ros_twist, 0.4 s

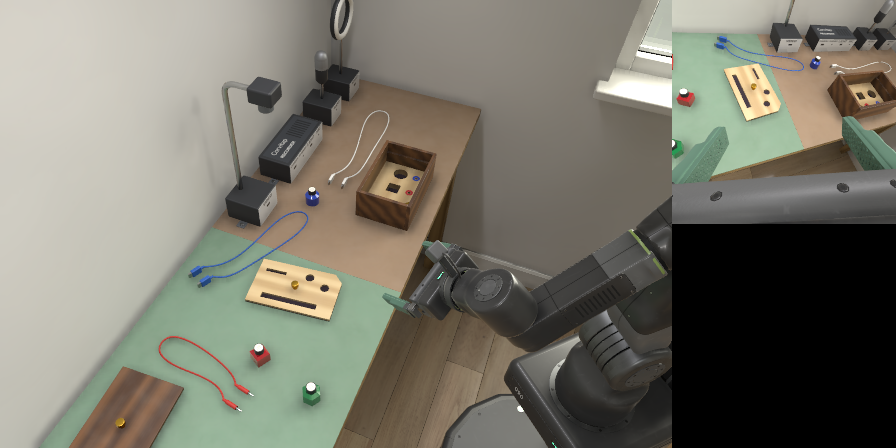R 372 -236 318, 17 -80 -57, -84 -42 33, 110. Base. Camera 740 291 1133, -26 -62 -74, -92 39 0

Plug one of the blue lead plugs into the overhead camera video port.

twist: {linear: {x: 0.007, y: -0.006, z: -0.004}, angular: {x: 0.00, y: 0.01, z: 0.00}}
gripper: {position: 0.110}
cmd_vel: {linear: {x: 0.172, y: -0.127}, angular: {z: 0.000}}
